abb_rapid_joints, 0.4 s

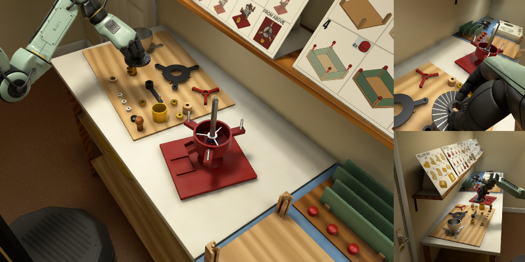R joints 1 6 118 -40 -103 89, 554 -146 202, 39 -5 -92, -16 -99 -1, 12, tips 20 35 149, 21 78 150, 8 54 76, -13 51 68. Torso joints 785. Base. Camera -205 -892 885, 59 37 -71, 56 -83 3
MoveAbsJ [1.4,6.4,117.5,-40.3,-103.1,88.9], vmax, fine, tool0;
g_MoveTo 12.0;
Set_thumb [19.5,34.8,148.6];
Set_index [21.0,78.0,149.9];
Set_middle [7.8,53.9,76.4];
Set_ring [-13.4,50.7,67.6];
Set_torso [784.7];
Set_base [0.0,0.0,0.0];

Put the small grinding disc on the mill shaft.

MoveAbsJ [14.6,8.3,123.5,-36.5,-103.3,76.7], vmax, fine, tool0;
g_MoveTo 0.0;
Set_thumb [21.4,50.0,144.6];
Set_index [23.0,63.2,145.9];
Set_middle [7.8,53.4,76.8];
Set_ring [-13.4,50.4,68.0];
